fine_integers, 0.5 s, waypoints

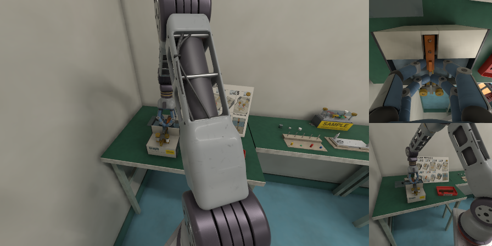R 741 -296 921, -9 17 -98, -87 -50 -1, 13, tips 18 -14 146, 18 15 146, -18 6 144, -18 -8 144. Base. Head -50 37. Camera 270 123 1388, 51 -62 -60, -77 -64 0
74121,-29608,92121,-26238,15155,2466,1321,1844,-1446,14639,1842,1475,14636,-1842,581,14400,-1842,-803,14440,0,0,0,-8805,6417

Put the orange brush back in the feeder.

74130,-29660,94209,-26379,15099,2434,3333,1844,-2620,14637,1842,2564,14638,-1842,2268,14539,-1842,-2295,14580,-7,13,0,-8796,6418
